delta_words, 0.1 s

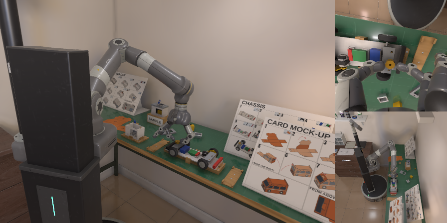R 81 474 928, -1 100 0, -87 -1 49, 28, tips 0 -27 158, 30 115 165, 0 24 161, -30 112 167. Base. Camera 539, 2 33 95, 100 -7 0

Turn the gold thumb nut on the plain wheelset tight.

R right 0 ccw 7 close 1t500500500i500508493m500500500r500511491
